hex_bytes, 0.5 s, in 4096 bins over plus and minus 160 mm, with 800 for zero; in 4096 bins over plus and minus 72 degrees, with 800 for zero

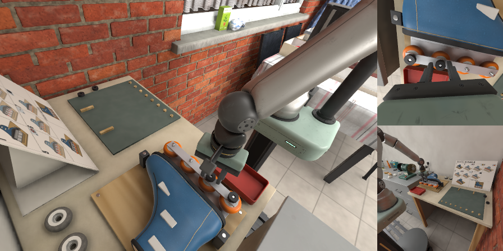R 124 428 265, 0 100 0, -89 0 47, 35. Base. Camera 526, 10 69 72, 99 -14 0

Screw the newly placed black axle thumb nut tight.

8067FB8047FA7FC1C2AF0800800800
